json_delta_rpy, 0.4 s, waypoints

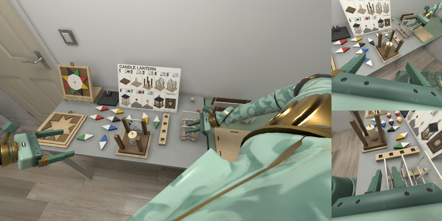R 328 -400 931, 57 54 -62, 71 -70 4, 28. L 505 99 1085, 7 -81 -58, -100 -8 -1, 110. Base. Head -38 49. Camera 84 -48 1544, 52 -40 -76, -61 -79 0

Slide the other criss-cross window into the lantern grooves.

{"right": {"position": {"x": -0.1, "y": 0.4, "z": 2.1}, "rotation": {"roll": 0.3, "pitch": 0.4, "yaw": 0.0}, "grip": 0.00}, "left": {"position": {"x": 0.5, "y": -0.1, "z": -0.6}, "rotation": {"roll": 0.1, "pitch": 0.0, "yaw": -0.3}}, "head": {"pan": 0.1, "tilt": 0.0}}
